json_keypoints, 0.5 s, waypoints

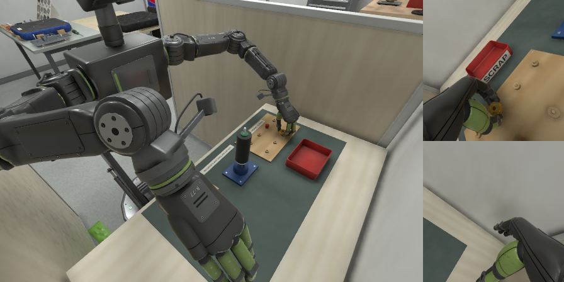R 653 -243 310, 0 0 -100, 100 0 0, 96, tips 15 -12 123, 21 106 124, 4 106 125, -13 107 122, -28 104 102. L 511 402 29, 0 0 -100, -94 33 0, 22, tips 15 -28 124, 24 -64 125, 6 -66 125, -10 -43 56, -22 -42 51. Base. Camera 739 -344 645, -49 55 -68, 77 64 -3
{"right": {"points": [653.8, -243.3, 430.2, 595.4, -243.4, 310.4, 711.4, -243.4, 310.0], "thumb": [14.9, -12.0, 123.1], "index": [21.1, 105.7, 124.2], "middle": [3.9, 106.3, 125.3], "ring": [-12.6, 106.7, 121.6], "little": [-28.1, 104.4, 102.2]}, "left": {"points": [510.5, 401.8, 149.1, 491.4, 408.8, 29.0, 530.8, 395.0, 29.2], "thumb": [14.8, -28.2, 124.2], "index": [23.8, -64.1, 125.2], "middle": [6.2, -65.7, 124.9], "ring": [-9.9, -43.2, 55.9], "little": [-22.1, -42.2, 50.8]}, "base": [0.0, 0.0, 0.000]}

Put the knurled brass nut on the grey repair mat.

{"right": {"points": [653.5, -243.6, 430.3, 595.2, -243.6, 310.5, 711.2, -243.6, 310.2]}, "left": {"points": [511.0, 402.5, 143.1, 498.4, 406.4, 23.0, 523.8, 397.5, 23.1], "thumb": [15.3, -38.2, 121.9], "index": [22.5, -59.6, 124.0], "middle": [6.1, -60.1, 123.0], "ring": [-10.1, -43.5, 55.8], "little": [-21.7, -42.2, 50.7]}, "base": [-0.3, 0.2, 0.000]}
